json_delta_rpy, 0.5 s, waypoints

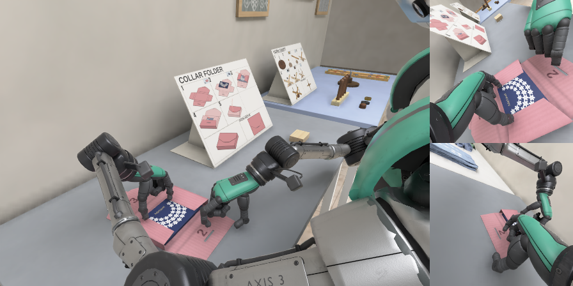R 381 75 838, 8 24 -97, 65 73 23, 38, tips 15 10 113, 15 82 114, 6 44 74, -10 41 66, -22 39 60. L 551 115 847, -9 -1 -100, -6 100 -1, 50, tips 15 -1 124, 16 -89 126, 7 -43 73, -10 -40 65, -21 -39 59. Base. Camera 134 457 1289, 51 -73 -46, -81 -58 1

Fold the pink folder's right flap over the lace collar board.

{"right": {"position": {"x": 1.1, "y": 0.6, "z": -0.8}, "rotation": {"roll": 0.0, "pitch": 0.1, "yaw": 0.0}, "thumb": {"thumb_x": 0.2, "thumb_y": 0.0, "thumb_z": -0.3}, "index": {"index_x": -0.1, "index_y": 0.1, "index_z": 0.0}, "middle": {"middle_x": -0.1, "middle_y": 0.0, "middle_z": 0.3}, "ring": {"ring_x": 0.3, "ring_y": -0.2, "ring_z": -0.1}, "little": {"little_x": 0.7, "little_y": -0.8, "little_z": 0.0}}, "left": {"position": {"x": -0.3, "y": 0.6, "z": -8.0}, "rotation": {"roll": -0.5, "pitch": 0.4, "yaw": 0.2}, "grip": 0.57, "thumb": {"thumb_x": -0.4, "thumb_y": 4.5, "thumb_z": -0.7}, "index": {"index_x": -0.5, "index_y": -3.6, "index_z": -1.7}, "middle": {"middle_x": 0.0, "middle_y": 0.0, "middle_z": 0.7}, "ring": {"ring_x": 0.1, "ring_y": 0.1, "ring_z": 0.1}, "little": {"little_x": 0.6, "little_y": 0.0, "little_z": 0.2}}, "base": {"forward": -0.1, "left": -0.2, "turn_left": 0.0}}
